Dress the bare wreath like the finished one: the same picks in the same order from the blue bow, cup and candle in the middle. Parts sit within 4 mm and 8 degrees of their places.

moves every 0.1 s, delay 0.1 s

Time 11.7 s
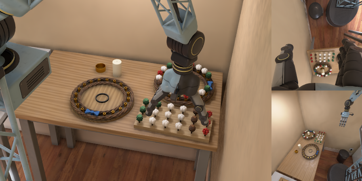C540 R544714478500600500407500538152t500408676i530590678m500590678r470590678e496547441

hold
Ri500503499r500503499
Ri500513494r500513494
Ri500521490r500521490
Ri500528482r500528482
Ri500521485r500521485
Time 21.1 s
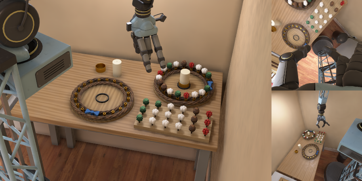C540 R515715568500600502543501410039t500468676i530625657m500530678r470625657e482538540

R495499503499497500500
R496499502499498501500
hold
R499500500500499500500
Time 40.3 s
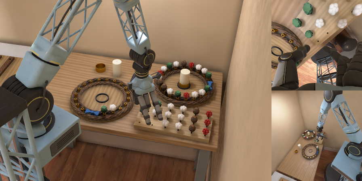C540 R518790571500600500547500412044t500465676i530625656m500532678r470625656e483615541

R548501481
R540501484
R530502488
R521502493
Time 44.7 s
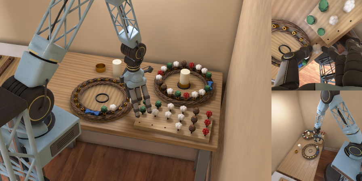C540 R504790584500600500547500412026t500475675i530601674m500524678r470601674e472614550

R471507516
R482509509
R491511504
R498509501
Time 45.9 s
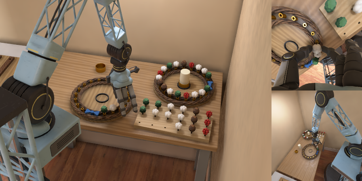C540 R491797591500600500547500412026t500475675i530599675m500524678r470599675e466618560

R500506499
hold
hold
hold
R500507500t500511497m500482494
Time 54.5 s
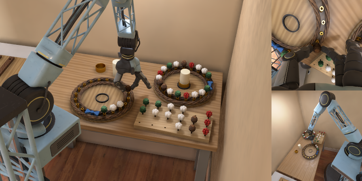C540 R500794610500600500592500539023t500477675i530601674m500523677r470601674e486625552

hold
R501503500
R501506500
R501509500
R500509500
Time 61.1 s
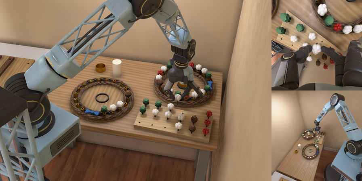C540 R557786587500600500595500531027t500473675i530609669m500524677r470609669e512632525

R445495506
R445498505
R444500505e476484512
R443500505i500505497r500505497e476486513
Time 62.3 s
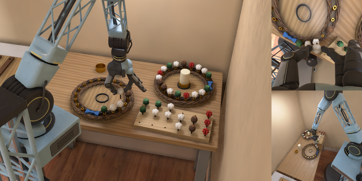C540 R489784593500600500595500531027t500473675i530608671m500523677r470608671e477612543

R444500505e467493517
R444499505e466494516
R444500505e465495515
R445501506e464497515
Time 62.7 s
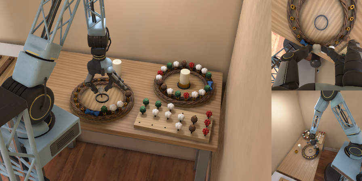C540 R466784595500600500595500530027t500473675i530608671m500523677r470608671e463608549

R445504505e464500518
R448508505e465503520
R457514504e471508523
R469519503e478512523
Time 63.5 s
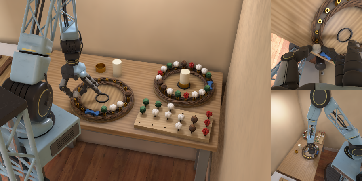C540 R437794598500600500595500531027t500473675i530608671m500523677r470608671e441613565

Re500502502
hold
hold
R500503500
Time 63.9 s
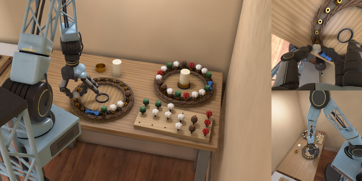C540 R437794598500600500595500531027t500473675i530608671m500523677r470608671e441614566

R500507500
R500510500
R500510500
R500506500
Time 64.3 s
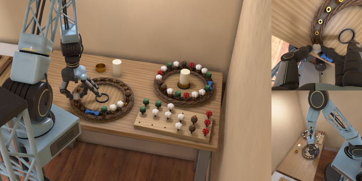C540 R437797598500600500595500531027t500473675i530608671m500523677r470608671e440616568

R500503500
hold
hold
R500506500t500517494m500475490
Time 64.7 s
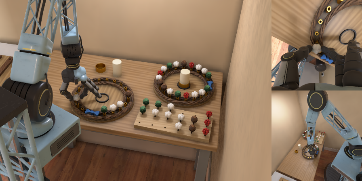C540 R437799598500600500595500531027t500473675i530608671m500523677r470608671e440617570

R500512500t500506498m500491497
R500512500t500499500m500500501
R500506500m500501500
Rt500499500
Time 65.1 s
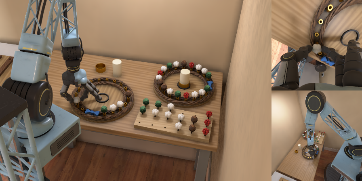C540 R437803598500600500595500531030t500472675i530608671m500525678r470608671e439620573

R500500500t500499500m500500499
R500499501t500497500m500501499
R501497500t500497500
R503489500500498500500t500497500m500502500
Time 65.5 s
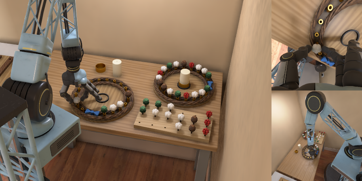C540 R437802598500600500595500531033t500470675i530608671m500527678r470608671e439620573

R508481500500496500500t500499500i500506496m500502500r500506496
R517475500500491500500i500507495r500507495
R526476499500486500500m500502500
R533481499500483500500i500511491r500511491e538489474
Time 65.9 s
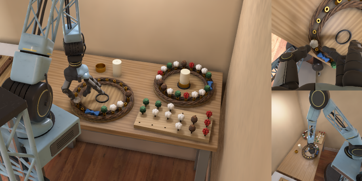C540 R442795598500600500592500539037t500468675i530612668m500528677r470612668e443615567

R536487500500481500500
R538493500500480500500i500509492r500509492
R538498500500480500500i500509492r500509492
R538500500500480501500
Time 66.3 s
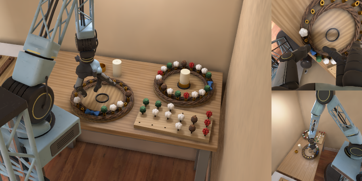C540 R456790598500600500578499562038t500468675i530618663m500529677r470618663e458612558

R538500500500480501500i500508493r500508493
R538500500500480500500i500505496r500505496
R537500500500480500500
R537500501500480500500i500500499r500500499
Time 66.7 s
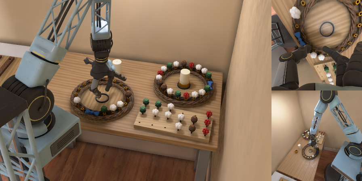C540 R472790598500600500557500582038t500468675i530625657m500530677r470625657e474615551

R539500500500481500500
R538500500500481500500
R537500500500480500500i500501500e533512478
R538500500500480500500r500501500e532513477
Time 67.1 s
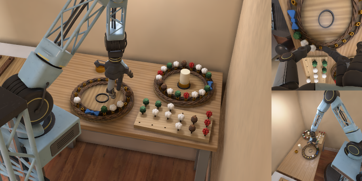C540 R487790598500600500532500595038t500468675i530624657m500530677r470624657e487619543

R539500500501480500500r500500501e530513478
R538500500501480500500r500500501e528513478
R537500500500480500500e527514479
R538501500500480500500e526516480
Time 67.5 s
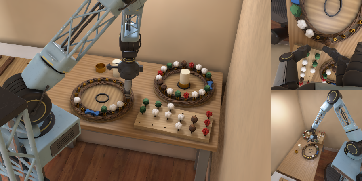C540 R503790598500600500504500600038t500468675i530625657m500530677r470625657e500625534

R537501500500481500500e524515481
R532502500501484499500r500501499e521514483
R526502500501487499500e516512487
R518502500500490500500
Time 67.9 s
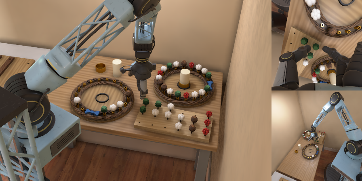C540 R517791598500600500479500598038t500468675i530625657m500530677r470623658e510631526

R513501500500493500500r500502498
R508502500500496500500
R504502500500498499500
hold
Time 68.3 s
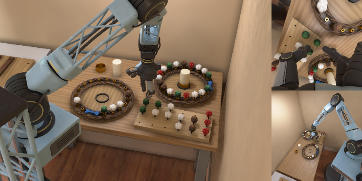C540 R522791598499600500470500595038t500468675i530625657m500530677r470623659e514634523

hold
R500500499500500500500
hold
hold
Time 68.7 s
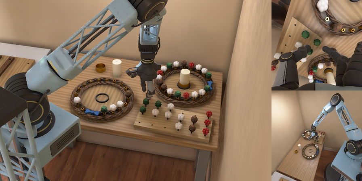C540 R522792598500600500469500595038t500468675i530625657m500530677r470623659e514634524

R500511500
R500521500
R500529500
R500527500
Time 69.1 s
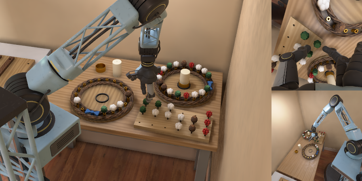C540 R522797598500600500469500595038t500468675i530625657m500530677r470623659e515637526

R499520499
R500511500
R500504500
hold
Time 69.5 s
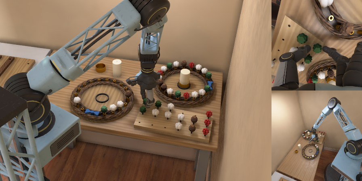C540 R522804598500600500469500595038t500468675i530625657m500530677r470623659e517642530

hold
R500500500
Rt500501500r500502498
R500501501t500504500m500496500
R499501502
Rt500504501m500496501
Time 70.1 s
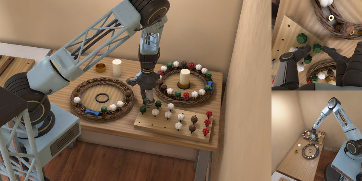C540 R522805598500600500469500595035t500470675i530625657m500528677r470622659e517642530

Rt500504501m500496501
Rt500504500m500496500
R500498500t500505500m500495500
R500492500t500502499m500498499
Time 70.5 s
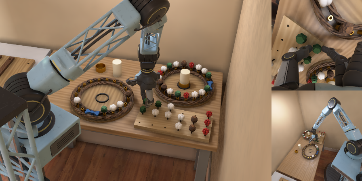C540 R522805598500600500469500595028t500474676i530625657m500525678r470622660e517643530

R500484501t500509497i500498502m500486495r500501499
R497475504t500517493i500494505m500473488r500497502e496487489
R493470509t500523491i500492507m500465484r500493505
R484470520t500522491i500492507r500492506
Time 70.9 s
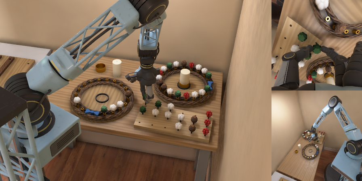C540 R521798600500600500469500595024t500476675i530622660m500523677r470618663e515639528

R475476531i500492506r500495504
R469486539i500492506m500467485r500498501
R468494541i500492505
R467499541i500492505r500499500e489509531
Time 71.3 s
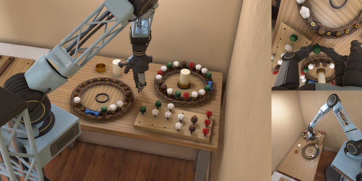C540 R511789612500600500469500595023t500476675i530612667m500522677r470609670e510634533

R468502540r500495503
R472505534i500493504r500493504
R478507526i500493504r500493504
R487509516
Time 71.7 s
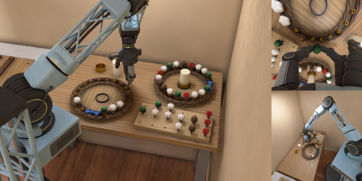C540 R499790627500600499469501595023t500476675i530604672m500522677r470604672e505638545

R494510508i500496502r500496502
R498509502
R499506501
R500502500i500498501r500497501
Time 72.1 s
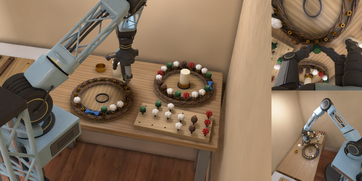C540 R496794631500600500469500595023t500476675i530599675m500522677r470600674e503642550

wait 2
Ri500498500r500497501
R500500500
R500503500
R500507500i500499501
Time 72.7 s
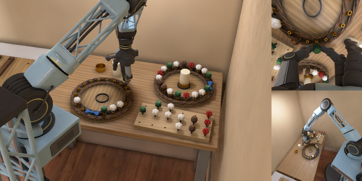C540 R496794631500600500469500595023t500476675i530596676m500522677r470595676e503642551

R500510501
R500510501
R500506500
hold
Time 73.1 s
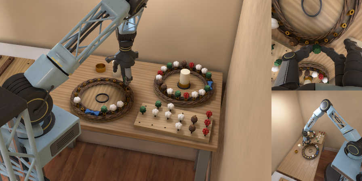C540 R496798631500600500469500595023t500476675i530595676m500522677r470595676e503644552

hold
R500507499t500516494m500475490
R500513499t500506498m500491497e505510503
R500513500t500499500m500500501e505510503
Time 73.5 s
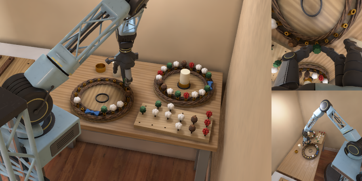C540 R496800630500600500469500595023t500476675i530595677m500522677r470595676e504645553

R501506500m500501500e502505501
Rt500499500e500502501
Rt500499500m500500499
R500499500t500497500m500502499
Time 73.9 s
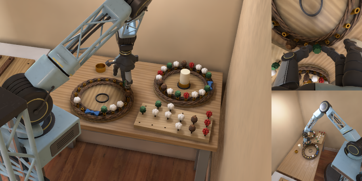C540 R496802631500600500469500595028t500474676i530595677m500525678r470595676e505648554

R500497499t500494500i500510495m500505500r500510495
R502488498t500494500i500517491m500505500r500519489
R507480495500499500500t500496500i500517490r500520489
R517474488500498500500i500514490r500519487
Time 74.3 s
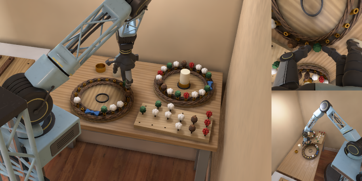C540 R497800630500600500469500595037t500469676i530607671m500529678r470606670e505646553

R527474481500497500500i500510493r500513491
R538481473500495501500i500512490r500509493
R544489469500494501500e521496462
R548496466500494500500i500506495r500502498e523501462
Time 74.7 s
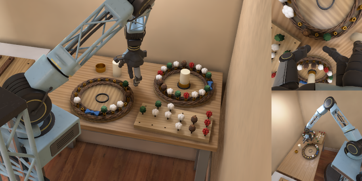C540 R509791622500600500463500593039t500468676i530620661m500530678r470623658e508640542

R549499466500494500500
R548500465500494500500r500502498
R548501466500494500500
R548500466500494500500r500504496e518507465
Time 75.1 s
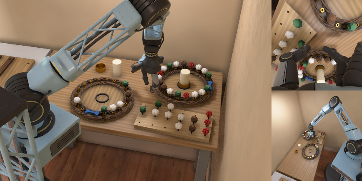C540 R529790608500600500456499590039t500468676i530625657m500530678r470622660e517640527

R549500466499494500500e518509465
R550500465499494500500e516509466
R548500466500494500500r500504496e514509467
R547500466500494499500e513510467
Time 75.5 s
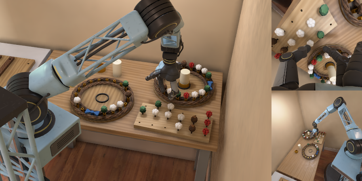C540 R549790594499600500448500585039t500468676i530625657m500530678r470622660e524644513

R548500465500494499500
R549500465500494500500
R549501466500494500500
R549500466500494499500e510515472
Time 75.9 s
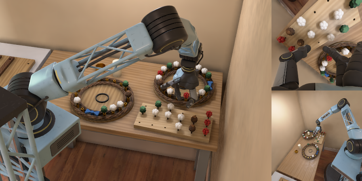C540 R569790580499600500440499580039t500468676i530625657m500530678r470622660e530648499

R547501467500494499500
R541501471500495500500
R533502476500496500500
R523502483500497499500
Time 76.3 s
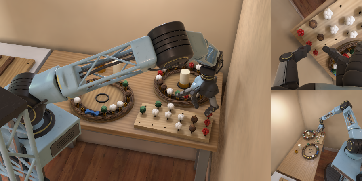C540 R587790567499600500434499575039t500468676i530625657m500530678r470622660e534655489

R516502488500498499500
R510502494
R505503497
hold
